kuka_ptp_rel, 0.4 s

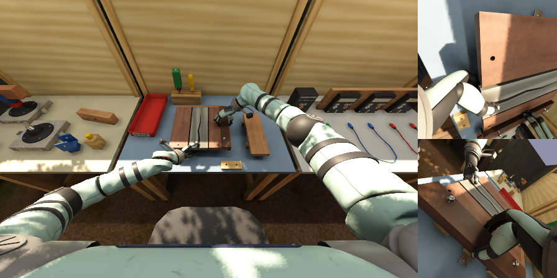R joints 69 21 -62 34 131 -77 -57, 575 -77 908, -1 1 -100, 0 100 1, 45, tips 13 5 105, 18 61 105, 3 63 105. L joints 26 40 -57 105 29 -38 -144, 458 57 885, 70 -71 0, 0 0 100, 27, tips 13 -19 104, 18 -58 105, 3 -59 105. Torso joints 336. Base. Head 0 52. Camera 90 -1 1456, 58 0 -81, 0 -100 0

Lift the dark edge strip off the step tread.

R: PTP_REL {A1 2.67, A2 7.50, A3 -3.79, A4 12.60, A5 2.65, A6 0.72, A7 7.74}
R: GRIP(77.3)
R: SET_thumb({thumb_x 0.2, thumb_y -10.6, thumb_z -0.6})
R: SET_index({index_x 0.1, index_y 19.3, index_z -0.2})
R: SET_middle({middle_x 0.0, middle_y 17.2, middle_z 0.1})
L: PTP_REL {A1 -0.10, A2 -0.07, A3 0.05, A4 0.14, A5 -0.11, A6 -0.19, A7 0.07}
L: GRIP(14.8)
L: SET_thumb({thumb_x -0.6, thumb_y -5.3, thumb_z 0.1})
L: SET_index({index_x 0.0, index_y 6.3, index_z 0.1})
L: SET_middle({middle_x 0.0, middle_y 6.0, middle_z 0.0})
